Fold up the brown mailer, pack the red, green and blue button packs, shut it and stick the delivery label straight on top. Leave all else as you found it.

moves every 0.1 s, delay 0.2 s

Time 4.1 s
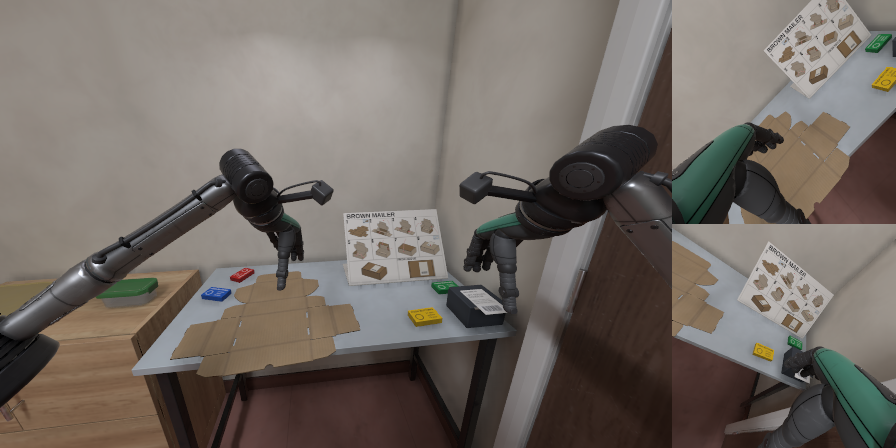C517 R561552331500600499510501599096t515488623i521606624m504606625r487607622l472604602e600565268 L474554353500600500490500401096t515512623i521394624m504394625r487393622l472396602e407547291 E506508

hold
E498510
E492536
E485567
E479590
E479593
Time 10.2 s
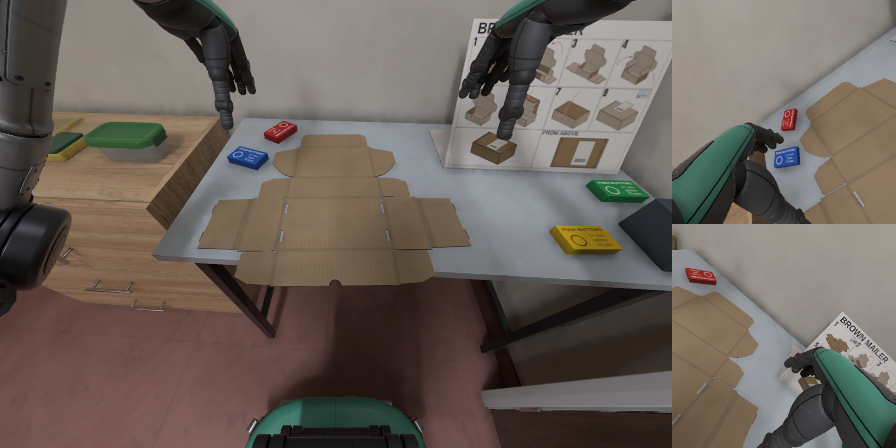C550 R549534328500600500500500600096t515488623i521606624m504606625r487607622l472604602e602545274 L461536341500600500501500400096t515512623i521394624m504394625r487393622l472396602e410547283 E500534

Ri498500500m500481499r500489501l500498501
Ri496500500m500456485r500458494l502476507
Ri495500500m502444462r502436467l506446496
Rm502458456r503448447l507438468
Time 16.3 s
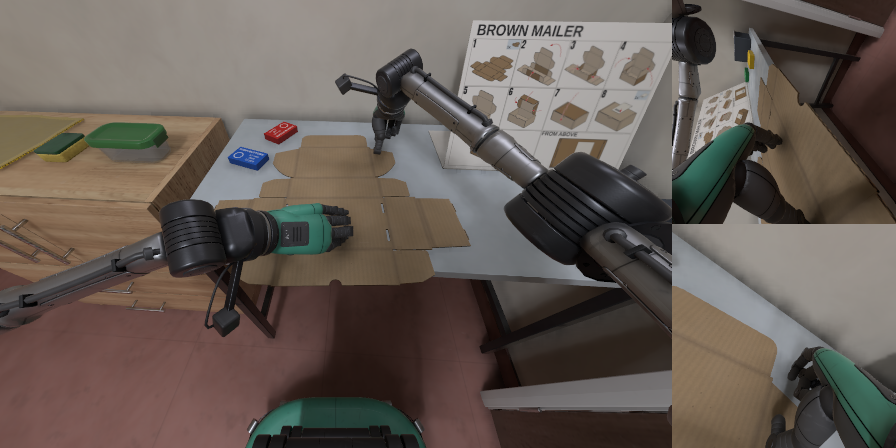C550 R526585386499600491516509598030t516516607i516578607m506544574r490540566l478539560e564545292 L488586314500574567400500501096t515513623i518395624m504393625r488392621l472395602e387563254 E500534

L500509502
L500509502t502500500
Lt503500500i506499500
Li507499501
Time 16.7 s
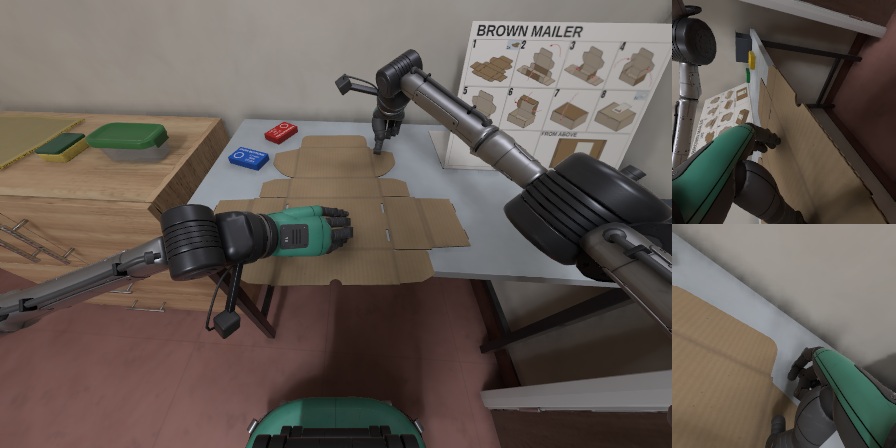C550 R526585386499600492516509598030t516516607i516578607m506544574r490540566l478539560e564545292 L488586314501573568400501501096t513513622i516394623m504393625r488392621l472395602e387563254 E500534

Lt504499501i508499501
Lt505498501i509500501
R500502502 L500510502i510500500
R501504502 L500511502t506498501
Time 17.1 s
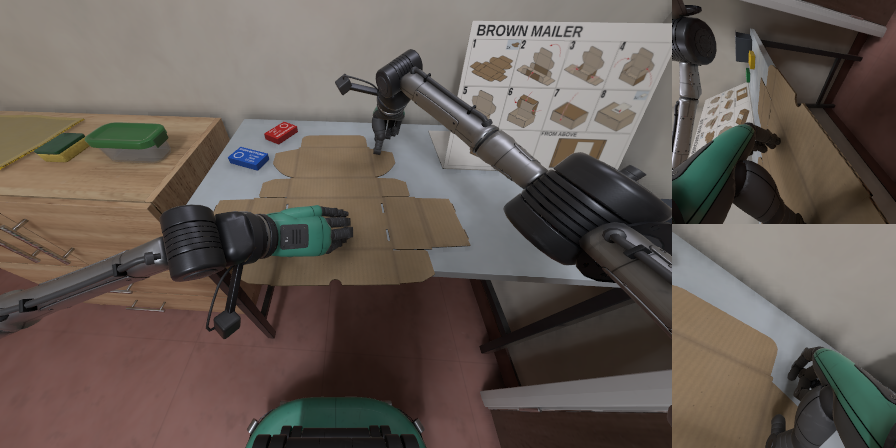C550 R526585386499600491516509598030t516516607i516578607m506544574r490540566l478539560e564545292 L488586314501573568400501501096t513514622i516394623m504393625r488392621l472395602e387563254 E500534

R501506501 Li511500501
R501507502
R500507502 L500512502t507498501i512501501
R500507502 Lt507497501i513501501
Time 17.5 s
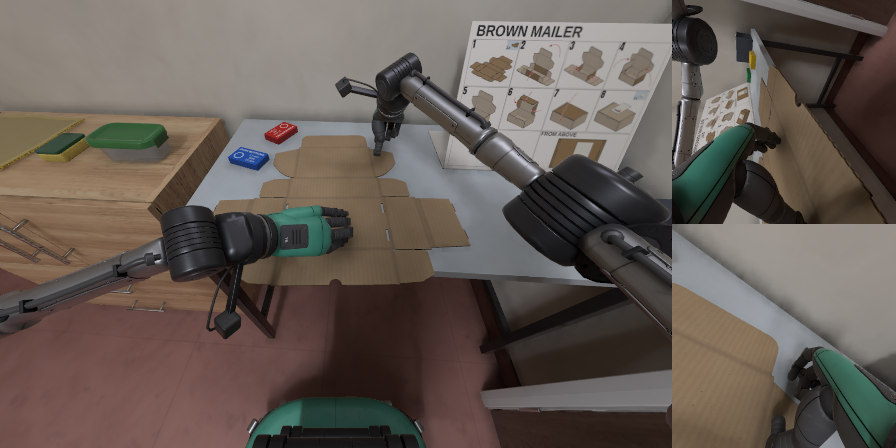C550 R526587387499600492516509598030t516516607i516578607m506544574r490540566l478539560e564545292 L488586314501573568400501501096t513514622i516393623m504393625r488392621l472395602e387563254 E500534

R500507502
R500507502 Lt508497502i514501501
R500507502
R500501501 L500512501t508496502i515501501
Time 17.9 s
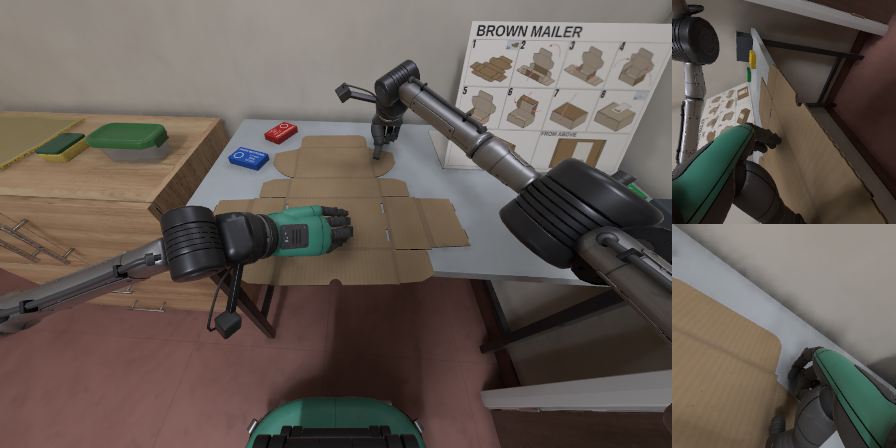C550 R526590387499600492516509598030t516516607i516578607m506544574r490540566l478539560e564546292 L488586314501573568400501500096t513514622i517394624m504393625r488392621l472395602e387563254 E500534

R500501501
Li515502501
Lt508496502i516502501
Ri500501501
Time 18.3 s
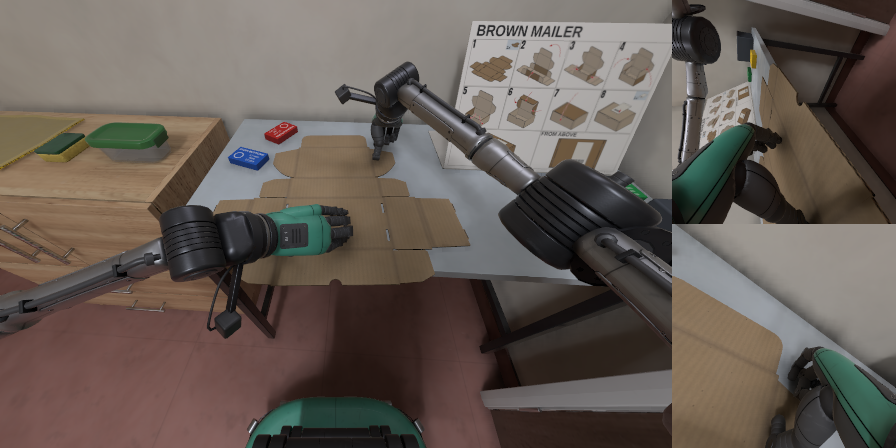C550 R526590387499600492516508598030t516516607i516577607m506544574r490540566l478539560e564547292 L488586314501573569400502500096t514513623i519393624m504393625r488392621l472395602e387563253 E500534

Li516502501
Li516503501
R500501500
R500501497499501500500i500501501 L500513500
R500502495i500501501 L500512500i516503501
R500502495
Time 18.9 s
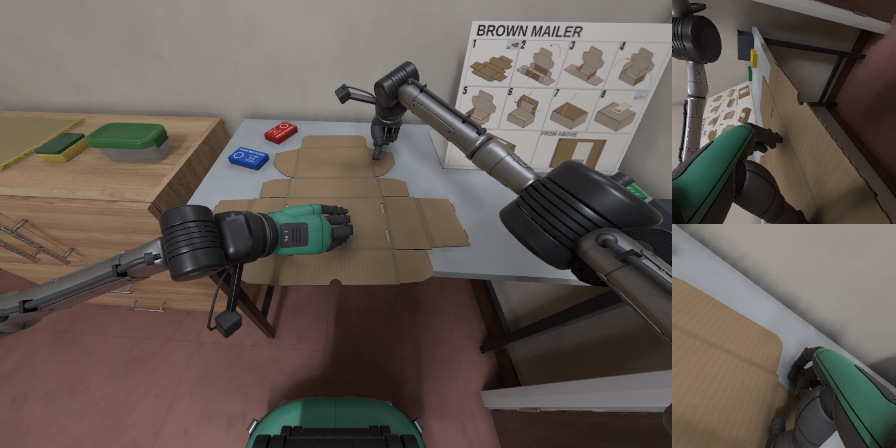C550 R526590387499600492516508598030t516516607i516578608m506544574r490540566l478539560e564547292 L488585314501573569400502500096t516513623i520393624m504393625r488392621l472395602e387563253 E500534

R500502496
R500502495 Lt506495502
R499502495 Lt505495502
R499502496
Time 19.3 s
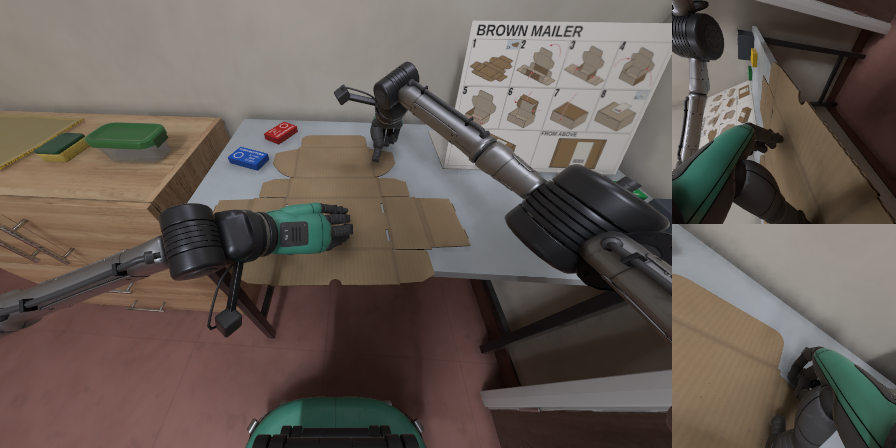C550 R525590384499600492517509598031t516516607i516579608m506544574r490540566l478539560e566548291 L488585315501573569400502499096t516514623i522394624m504393625r488392621l472395602e387563254 E500534

Ri499499500
R500501502
R501502502 Lt504495502
Ri500497500 Li514503501
